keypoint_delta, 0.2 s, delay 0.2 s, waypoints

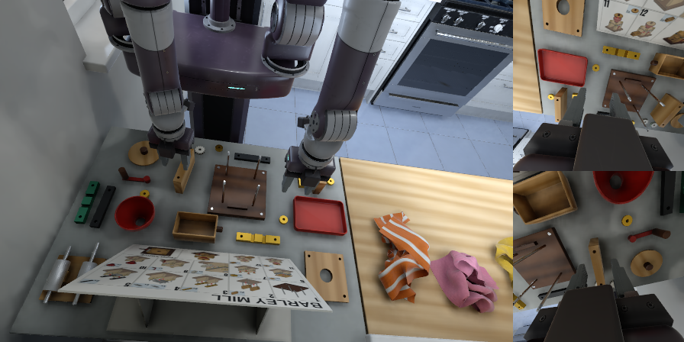R -130 594 405, 0 100 0, -99 0 15, 46. L 177 523 314, 0 100 0, -100 0 5, 46. Base. Camera 716, 12 83 55, 99 -15 0

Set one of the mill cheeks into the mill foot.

R512517506501500496501501498 L557538566500499500500499500 B500500500
